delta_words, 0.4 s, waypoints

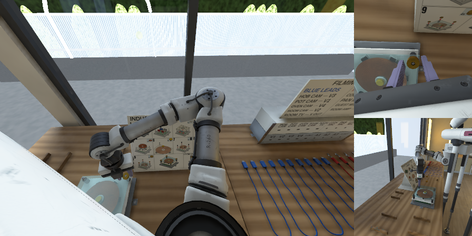R -225 530 207, 1 100 0, 95 -1 31, 37. Base. Camera 631, 0 68 73, 100 0 0

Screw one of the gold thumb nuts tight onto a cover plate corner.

R right 0 tipnear 1 ccw 54 B500500500
